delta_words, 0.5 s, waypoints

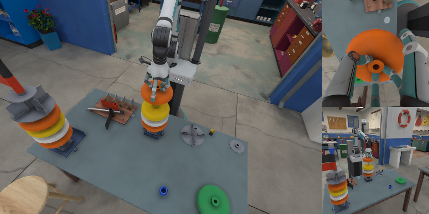R 23 500 589, 0 100 0, 99 0 10, 34, tips 0 -24 145, 90 -29 145, 15 21 145, -14 20 145, -89 -29 145. Base. Camera 913, 6 74 67, 100 -8 0

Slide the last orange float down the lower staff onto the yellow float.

R down 30 near 1 tipaway 0 close 15t500508496i500500500m494493496r505494497l500500500 B500500500
